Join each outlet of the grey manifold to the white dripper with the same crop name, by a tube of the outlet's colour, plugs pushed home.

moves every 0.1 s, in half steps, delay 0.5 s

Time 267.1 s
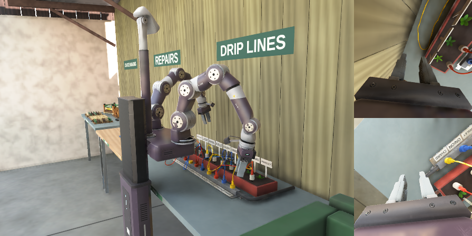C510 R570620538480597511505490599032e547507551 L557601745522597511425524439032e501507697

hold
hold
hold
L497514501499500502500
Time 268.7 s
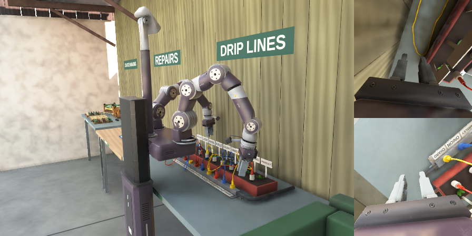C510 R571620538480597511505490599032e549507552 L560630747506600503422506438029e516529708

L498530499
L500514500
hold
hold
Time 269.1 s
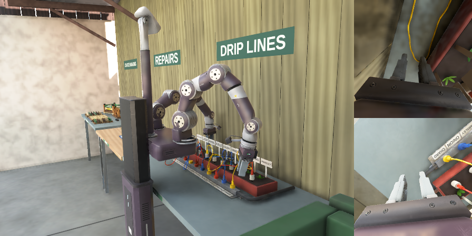C510 R571620538480597511505490599032e549507552 L559647746500600500422500437029e520543711

hold
L497508501
L499518502
L501524505
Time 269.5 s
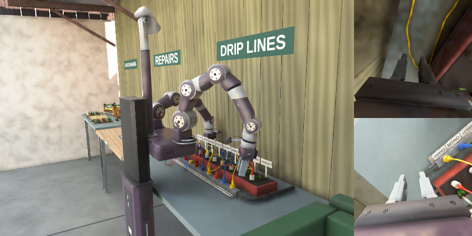C510 R571620538480597511505490599032e549507552 L559655747501600500422501437029e521550712

L501528505
L501526503
L501520503
L499510502
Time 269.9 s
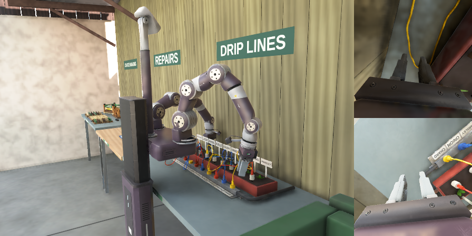C510 R571620538480597511505490599032e549507552 L559656747501600500422501437029e521551712

hold
hold
L498498499500500500471
hold
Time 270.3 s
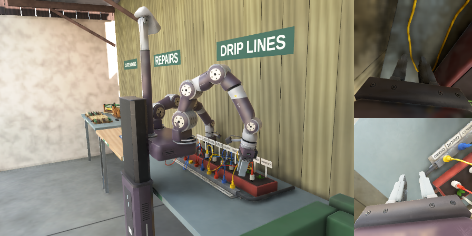C510 R571620538480597511505490599032e549507552 L560662748501600500422501437029e521557713

hold
hold
hold
hold
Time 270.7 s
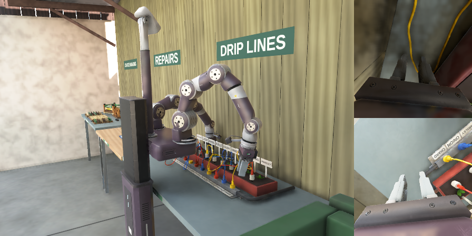C510 R571620538480597511505490599032e549507552 L560663748501600500422501437025e521558713

L498482499
L497460498
L495432497
L493410496
L494400494500500500500
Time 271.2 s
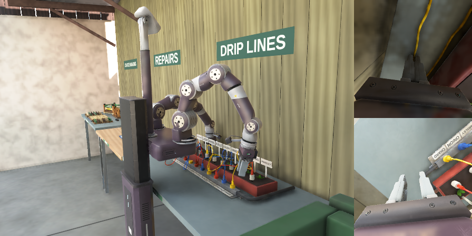C510 R571620538480597511505490599032e549507552 L560663748501600500422501437004e522558713

L494398494501500498500
L498398496505500491500
L500398500507500483500
L499396502510500478500
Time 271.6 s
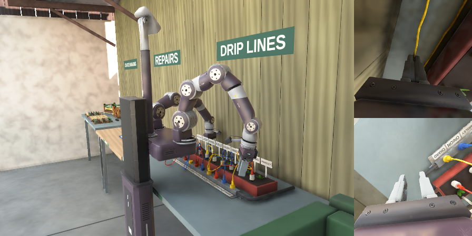C510 R571620538480597511505490599032e549507552 L560652747501600501422501438004e521550712

L496396500512500475500
L493396496513500473500
L490398494513500473500
L489398496513500473500
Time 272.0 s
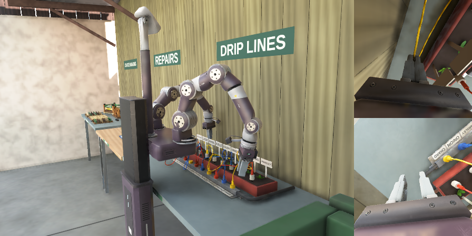C510 R571620538480597511505490599032e549507552 L560630747507600504422508438004e516532708

L489398496511500472500
L487398495511502472500
L487396495513502473500
L487396495513500473500
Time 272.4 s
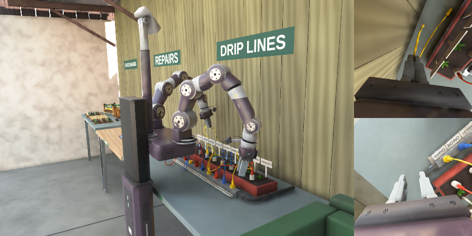C510 R571620538480597511505490599032e549507552 L559608746526595514426529439004e506512701

L487396495513500473500
L488396493513500473500
L485396494513500473500
Re499500502 L485396494514500471500e453476453
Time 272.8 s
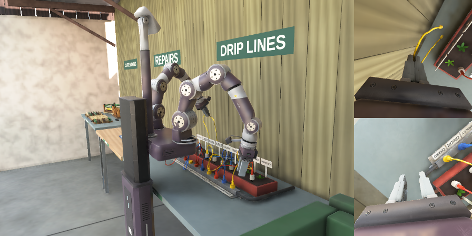C510 R571620538480597511505490599032e549507552 L557585745546586523434550444004e492499690

Re498500503 L485396494514502471500e460474457
L487394495513502473500
L487396495513500473500
L485396494513500473500
